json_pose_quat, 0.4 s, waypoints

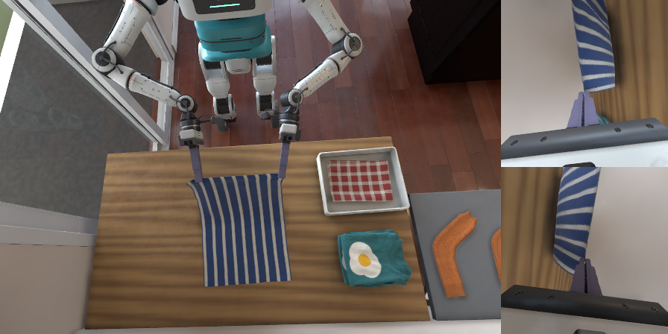R 686 -132 998, 94 8 -34, 34 0 94, 2. L 689 157 999, 92 -18 -34, -34 0 -94, 2. Base. Camera 942 101 1899, -30 -5 -95, 4 100 -7
{"right": {"position": [0.686, -0.132, 0.998], "rotation": [0.381, 0.561, 0.597, 0.428], "gripper": 0.002}, "left": {"position": [0.689, 0.157, 0.999], "rotation": [0.351, -0.539, 0.615, -0.457], "gripper": 0.002}, "base": [0.000, 0.000, 0.000]}

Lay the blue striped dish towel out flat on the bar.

{"right": {"position": [0.584, -0.132, 0.888], "rotation": [0.372, 0.570, 0.602, 0.418], "gripper": 0.004}, "left": {"position": [0.588, 0.157, 0.889], "rotation": [0.343, -0.548, 0.619, -0.447], "gripper": 0.000}}
